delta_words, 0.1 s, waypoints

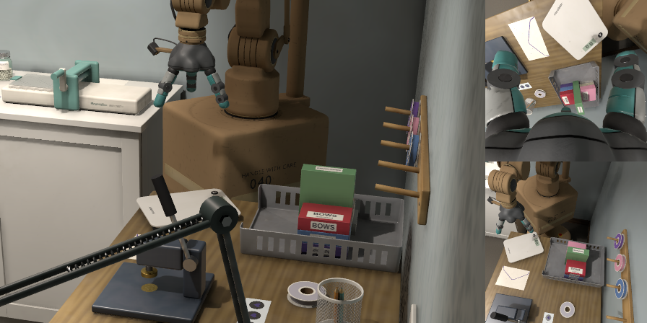R -96 512 1722, 0 100 0, 83 0 55, 133, tips 0 -80 120, 70 40 120, -70 40 120. Camera 821, 1 36 93, 100 -3 0

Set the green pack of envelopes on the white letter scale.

hold
